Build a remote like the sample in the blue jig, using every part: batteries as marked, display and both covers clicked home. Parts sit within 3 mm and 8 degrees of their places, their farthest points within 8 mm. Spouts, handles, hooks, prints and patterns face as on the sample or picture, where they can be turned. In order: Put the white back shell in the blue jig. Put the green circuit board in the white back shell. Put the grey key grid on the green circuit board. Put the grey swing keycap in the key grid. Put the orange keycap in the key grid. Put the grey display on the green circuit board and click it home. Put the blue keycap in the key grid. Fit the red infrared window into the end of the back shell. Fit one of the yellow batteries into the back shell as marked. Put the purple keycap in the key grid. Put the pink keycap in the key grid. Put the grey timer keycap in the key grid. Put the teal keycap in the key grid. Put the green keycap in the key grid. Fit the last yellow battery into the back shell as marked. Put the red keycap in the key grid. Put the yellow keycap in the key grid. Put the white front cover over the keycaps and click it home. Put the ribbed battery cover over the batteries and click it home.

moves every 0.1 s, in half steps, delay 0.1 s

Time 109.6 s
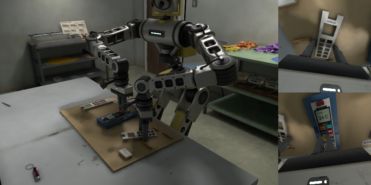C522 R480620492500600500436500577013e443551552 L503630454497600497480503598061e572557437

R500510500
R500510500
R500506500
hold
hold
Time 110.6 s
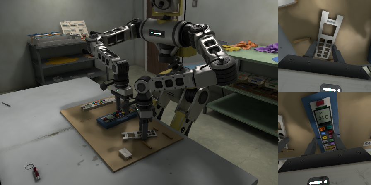C522 R480622492500600500436500577053e444552552 L503630454497600497481503598050e572557437

R500500500500500500540
R500500500500500500524
hold
R500492500
R500456500
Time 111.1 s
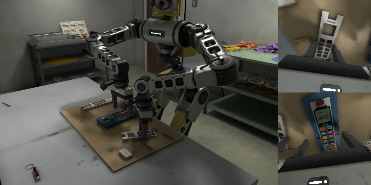C522 R480622492500600500436500577110e444552552 L503630454497600497481503598050e572557437

R498420503 L500494500
R482420521 L500466500
R463444547 L498438503500498500500
R443472574 L485444521500492500500
R429490589 L470470540501484498500
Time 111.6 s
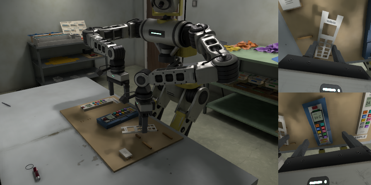C522 R475606499500600500436500577110e438544558 L503621454496600496479503598050e573555436

R423500597 L454490563502476497500
R422500599 L442498579502470497500
R423500597 L439502587501468498500
R426502594 L438500588503468500500
R438502581 L439500587503468500500e407516531
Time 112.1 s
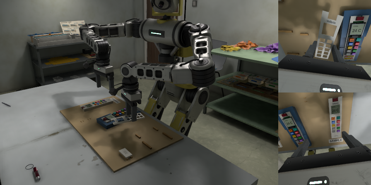C522 R455606525500600499436500577110e428542588 L489619473499600498456502590050e555559438

R452500562 L440500585503468500500
R475500534 L448502571503472500500
R492500511 L461506553503480500500
L480510527500490500500
L494512508500496500500
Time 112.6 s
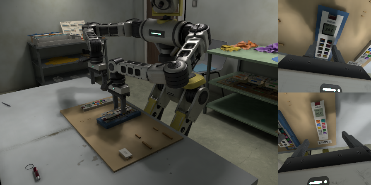C522 R447606536500600500436500577110e428541605 L476620492501600500437500577050e534563448

L500508500
hold
hold
L500504500
L500508500
L500510500
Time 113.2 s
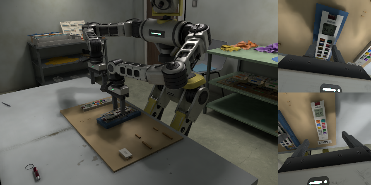C522 R447606536500600500436500577110e428541605 L476622492501600500436501577050e533564449

L500510500
L500510500
L500508500
L500506500
hold
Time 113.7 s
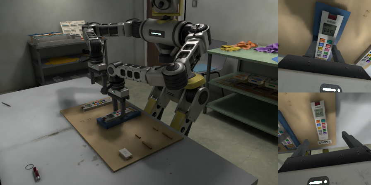C522 R447606536500600500436500577110e428541605 L476624492501600500436500577050e533565449

hold
L500508500
L500516500
L500522500
L500528500
L500532500
L500536500
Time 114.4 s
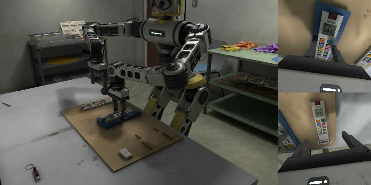C522 R447606536500600500436500577110e428541605 L476624492501600500436500577050e533565449

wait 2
L500528500
L500518500
L500510500
L500502500
hold
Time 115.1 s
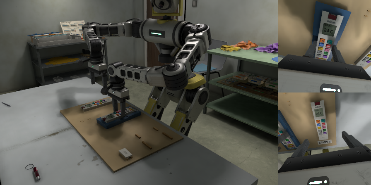C522 R447606536500600500436500577110e428541605 L476624492501600500436500577050e533565449

hold
L500502500500500500511
hold
hold
hold
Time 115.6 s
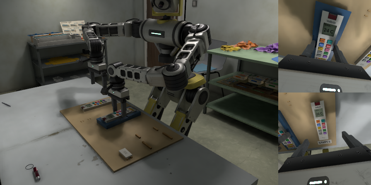C522 R447606536500600500436500577110e428541605 L476625492501600500436500577061e533566449

L500496500
L500480500
L499464494
L503468470500502500500
L511484438
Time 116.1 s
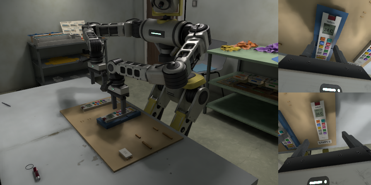C522 R447606536500600500436500577110e428541605 L476620491500600500436500577061e533564448

L516496405500504500500
L519500383500504500500
L519500373500504500500
L519500370500504500500
L521500371500504500500
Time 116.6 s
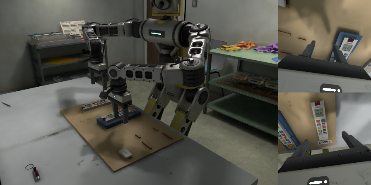C522 R447606536500600500436500577110e428541605 L480618463501600500439500579061e547559441

L521500371500504500500
L521500371499506502500
L518502374
L516508395498504499500
L513514422
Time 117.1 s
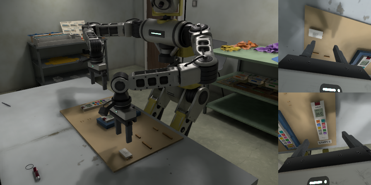C522 R447606536500600500436500577110e428541605 L485619429500600500441500581061e556556437

L505524459
L502532487
L500524500
hold
hold
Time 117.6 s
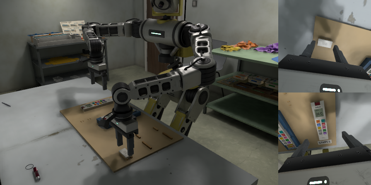C522 R447606536500600500436500577110e428541605 L486624422501600500442501582061e555557438

hold
L500510500
L500520500
L502524501
L500518500
L500510500
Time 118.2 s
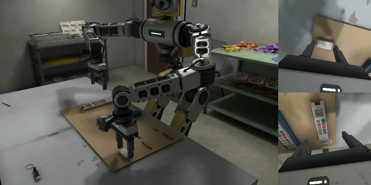C522 R447606536500600500436500577110e428541605 L487628422501600500442501582061e555559438

hold
hold
hold
L500500500500502500478
hold
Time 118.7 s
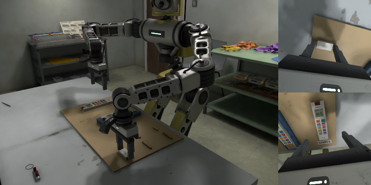C522 R447606536500600500436500577110e428541605 L486629422501600500442501582058e555559439

L501500498500500500500
hold
L500484500
L500452500
L501442516
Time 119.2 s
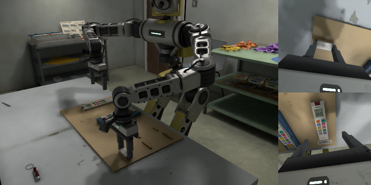C522 R447606536500600500436500577110e428541605 L487626422501600500443501582049e555559438

L500460544500498500500
L501484576
L501496603500496500500e511500498
L504500620e503502500
Re500494500 L505500625503496500500e493506502
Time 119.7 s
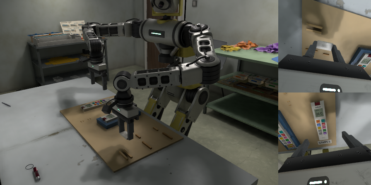C522 R447606536500600500436500577110e428541605 L487619440500600499441501581049e558556437

R500500500 L503500627503496500500
L503502627501496498500
L502502626500496500500
L503500624500496500500
L503500624500496500500
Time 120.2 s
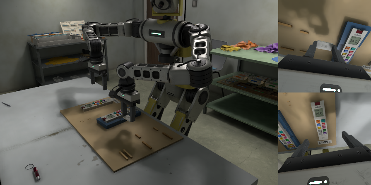C522 R447606536500600500436500577110e428541605 L488619473500600499438501579049e553559439

L503500624501496498500
L501502613
L502504591502496501500
L502510558
L501514526
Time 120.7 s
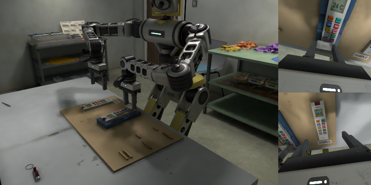C522 R447606536500600500436500577110e428541605 L489620502500600500436500577049e537566447

L499514504
hold
L500502500
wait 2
L500502500
L500504500
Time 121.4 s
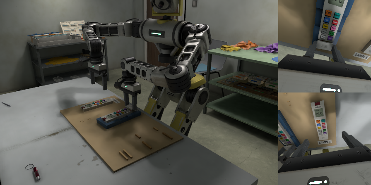C522 R447606536500600500436500577110e428541605 L489622503500600500436500576049e536568449

L500508500
L500508500
L500508500
L498508499
hold
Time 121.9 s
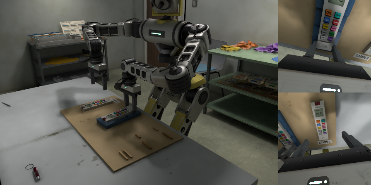C522 R447606536500600500436500577110e428541605 L489624503500600500436500576049e536568449

L500502500
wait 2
L500508500
L500516500
L500522500
L500524500
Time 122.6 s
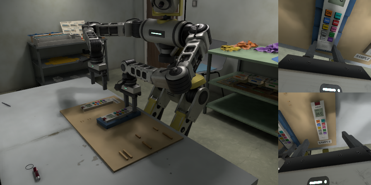C522 R447606536500600500436500577110e428540605 L489625503500600500436500576049e537569449

L500528500
L500532500
L500534500
L500532500
L500524500
L500516500
L500508500
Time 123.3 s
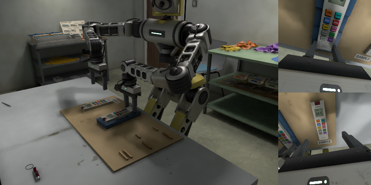C522 R447606536500600500436500577110e428541605 L489625503500600500436500577049e537569449

L500500500
hold
L500500500
hold
hold
L500500500500500500510
